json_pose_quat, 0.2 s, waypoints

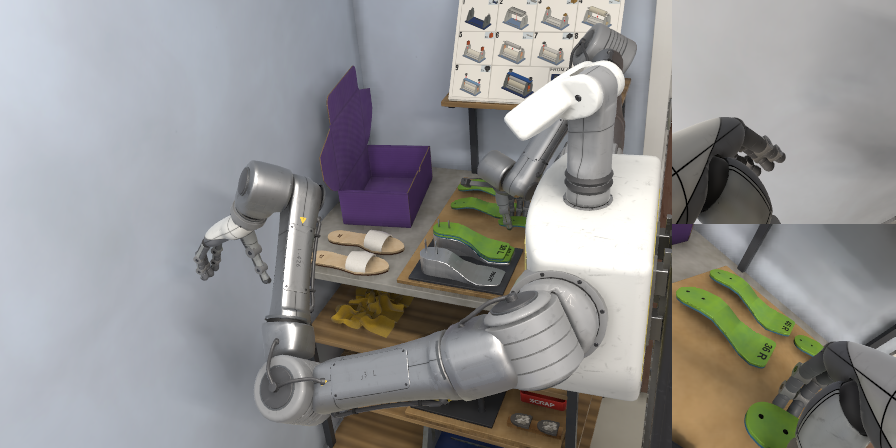R 299 -648 83, -7 1 -100, -10 -100 0, 37, tips 14 25 134, 25 78 135, 6 78 135, -11 79 131. L 673 35 354, 0 0 -100, -100 0 0, 104, tips 9 10 133, 25 -112 135, 6 -113 135, -11 -113 131. Base. Camera -33 951 1119, 40 -75 -52, -91 -38 -14
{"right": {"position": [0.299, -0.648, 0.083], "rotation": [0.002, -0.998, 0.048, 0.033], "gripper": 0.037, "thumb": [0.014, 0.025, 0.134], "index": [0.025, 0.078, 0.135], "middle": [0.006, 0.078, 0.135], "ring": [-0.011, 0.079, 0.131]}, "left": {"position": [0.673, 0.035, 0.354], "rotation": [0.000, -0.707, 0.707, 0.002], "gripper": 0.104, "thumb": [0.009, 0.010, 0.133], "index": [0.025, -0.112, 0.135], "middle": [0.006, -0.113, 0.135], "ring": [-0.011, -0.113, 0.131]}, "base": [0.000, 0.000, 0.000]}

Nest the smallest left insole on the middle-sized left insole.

{"right": {"position": [0.342, -0.627, 0.102], "rotation": [0.001, -0.999, 0.040, 0.006], "gripper": 0.021, "thumb": [0.013, 0.041, 0.131], "index": [0.024, 0.068, 0.134], "middle": [0.006, 0.073, 0.134], "ring": [-0.011, 0.077, 0.131]}, "left": {"rotation": [0.000, -0.707, 0.707, 0.001]}}
